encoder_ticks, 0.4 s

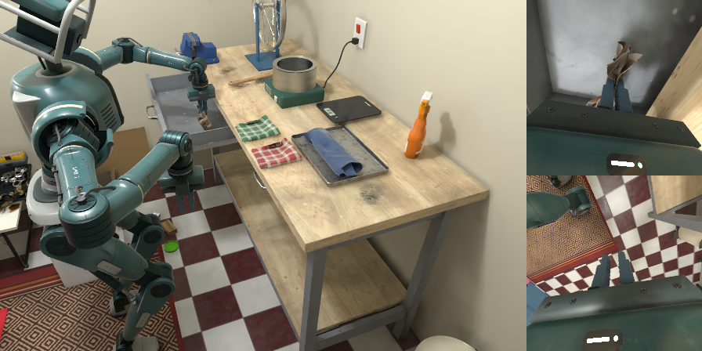R joints 116 87 -117 140 -91 88 -28, 283 -314 922, 0 0 -100, 98 -18 0, 16. L joints 76 62 -89 88 -96 79 -62, 480 374 827, 0 0 -100, 100 0 0, 5. Torso joints 360. Base. Camera 214 -1145 1647, 26 75 -61, 94 -34 -1
3364,3043,712,3636,1018,3049,1731,16,2914,2749,1034,3054,955,2942,1338,5,360,0,0,2048

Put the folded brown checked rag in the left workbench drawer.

3364,3043,712,3636,1017,3049,1732,16,2906,2764,1032,3079,949,2934,1350,5,360,0,0,2048
